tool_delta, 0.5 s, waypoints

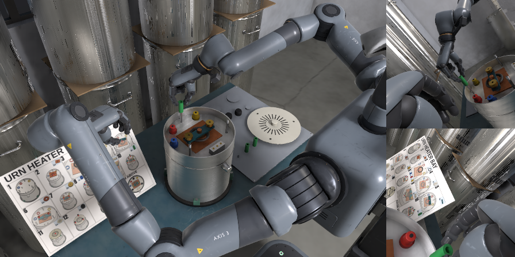R -39 677 811, -5 100 0, -100 -5 6, 2, tips 16 34 124, 25 60 125, 6 45 63, -14 42 57. L -196 619 598, 18 94 30, -49 35 -80, 20, tips 17 -29 123, 25 -65 125, 6 -65 124, -14 -66 121. Base. Camera 991, 0 70 71, 100 0 0

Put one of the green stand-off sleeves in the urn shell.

R499500517500500500498t502507498i499493498m500500501r500500500 L500500500500500500501t500501500i500500500m500500500r500500500 B500500500
